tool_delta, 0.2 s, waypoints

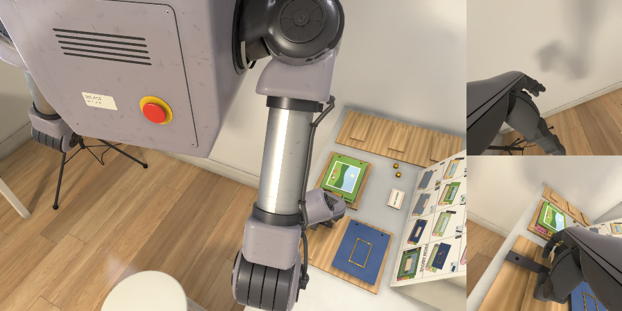R 203 859 550, 0 100 0, 62 0 78, 16, tips 16 25 108, 23 68 110, 5 44 74, -11 40 66, -27 38 59. L -374 726 1042, 0 100 0, -28 0 -96, 96, tips 15 12 123, 26 -105 124, 5 -106 125, -16 -106 122, -40 -102 103. Base. Camera 1619, -4 73 69, 100 5 0

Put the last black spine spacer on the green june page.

R500500509500500500501t500500500i500500500m500500500r500500500l500500500 L500500500500500500500 B500500500
